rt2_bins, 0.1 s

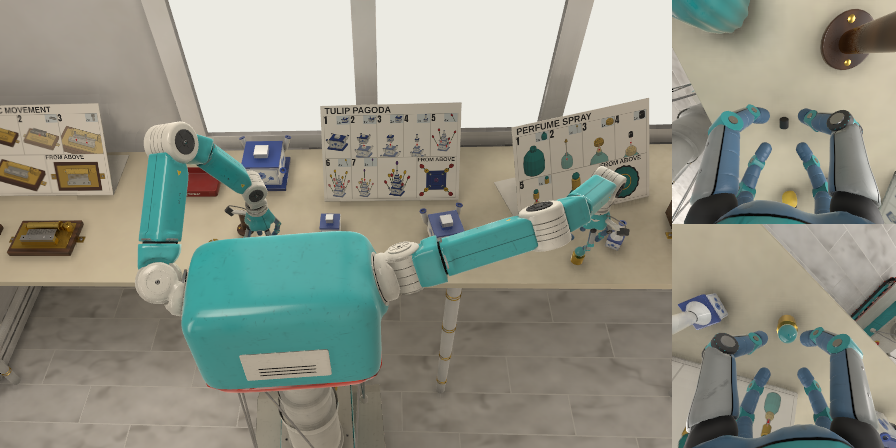R 271 -793 96, 2 1 -100, 18 98 1, 51, tips 0 -32 123, 32 0 123, 0 32 123, -32 0 123. L 384 93 55, -2 0 -100, 86 51 -2, 46, tips 0 30 123, 30 0 123, 0 -30 123, -30 0 123. Base. Camera -752 -167 1431, 65 3 -76, -4 -100 -7

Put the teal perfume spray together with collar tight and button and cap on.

0 128 128 128 128 128 128 151 128 128 128 128 128 128 128 128 128 128 128 128 128 128 128 128 128 128 161 128 128 128 128 128 128 128 128 128 128 128 128 128 128 128
